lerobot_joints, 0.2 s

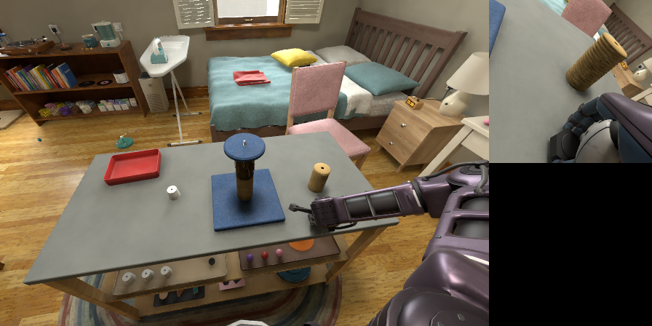R joints 80 74 -127 120 -158 69 -56, 361 -360 798, 0 0 -100, 67 -74 0, 33, tips 11 17 104, 19 62 105, 3 62 106, -10 56 102, -23 57 92. Torso joints 664. Base. Camera 106 -30 1392, 68 -23 -70, -33 -95 -1
{"j1.pos": 80.3, "j2.pos": 73.6, "j3.pos": -127.3, "j4.pos": 120.2, "j5.pos": -158.3, "j6.pos": 69.4, "j7.pos": -55.6, "grip.pos": 41, "thumb_x.pos": 11.5, "thumb_y.pos": 16.8, "thumb_z.pos": 104.3, "index_x.pos": 18.6, "index_y.pos": 61.8, "index_z.pos": 105.3, "middle_x.pos": 3.3, "middle_y.pos": 62.4, "middle_z.pos": 105.7, "ring_x.pos": -10.5, "ring_y.pos": 55.7, "ring_z.pos": 102.4, "little_x.pos": -22.9, "little_y.pos": 57.2, "little_z.pos": 92.1, "t1.pos": 664.4, "forward.pos": 0.0, "left.pos": 0.0, "turn_left.pos": 0.0}

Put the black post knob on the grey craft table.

{"j1.pos": 81.9, "j2.pos": 75.2, "j3.pos": -126.6, "j4.pos": 122.1, "j5.pos": -156.9, "j6.pos": 70.6, "j7.pos": -57.7, "grip.pos": 61, "thumb_x.pos": 11.5, "thumb_y.pos": 6.8, "thumb_z.pos": 104.3, "index_x.pos": 18.6, "index_y.pos": 72.8, "index_z.pos": 105.3, "middle_x.pos": 3.3, "middle_y.pos": 73.4, "middle_z.pos": 105.7, "ring_x.pos": -10.5, "ring_y.pos": 67.7, "ring_z.pos": 102.4, "little_x.pos": -22.9, "little_y.pos": 72.2, "little_z.pos": 92.1, "t1.pos": 664.5, "forward.pos": 0.2, "left.pos": -0.1, "turn_left.pos": 0.0}
